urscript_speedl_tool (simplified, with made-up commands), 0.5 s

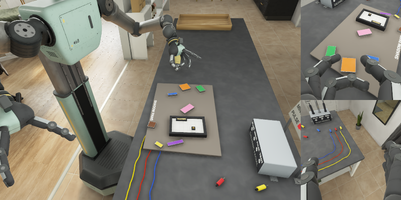R -280 368 252, 63 56 -54, -58 -13 -80, 126, tips 0 -75 145, 23 74 147, 0 74 147, -23 74 147. L 139 571 917, 26 56 -78, -95 1 -31, 38, tips 0 28 145, 23 -104 128, 0 -27 147, -23 23 104. Base. Camera 1634, -5 66 75, 100 7 0

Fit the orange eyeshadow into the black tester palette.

right: speedl(in_tool([0.000, 0.000, 0.000, 0.00, 0.00, 0.00]), a=5)
right: rq_move(0)
right: set_thumb([0.000, 0.000, 0.000])
right: set_index([0.000, 0.000, 0.000])
right: set_middle([0.000, 0.000, 0.000])
right: set_ring([0.000, 0.000, 0.000])
left: speedl(in_tool([-0.010, -0.007, 0.007, 0.00, -0.01, -0.03]), a=5)
left: rq_move(178)
left: set_thumb([0.000, 0.000, 0.000])
left: set_index([0.000, 0.000, 0.000])
left: set_middle([0.000, 0.000, 0.000])
left: set_ring([0.000, -0.002, -0.009])
set_base([0.000, 0.000, 0.000])
